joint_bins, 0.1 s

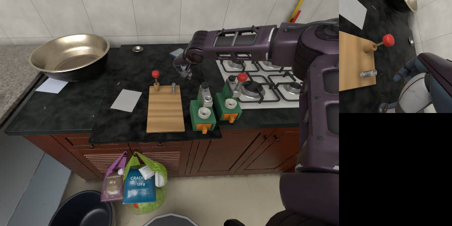R joints 109 38 -122 87 72 -42 23, 632 -176 162, 18 -30 -94, 84 54 -1, 28, tips 13 11 104, 13 67 105, 6 36 62, -8 33 55, -18 33 50. Torso joints 665. Base. Head -11 50. Camera 127 -17 542, 63 -12 -77, -19 -98 0

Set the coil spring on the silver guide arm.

126 125 125 126 122 136 122 87 128 128 128 128 128 128 128 128 128 128 128 128 128 128 128 128 128 128 128 128 128
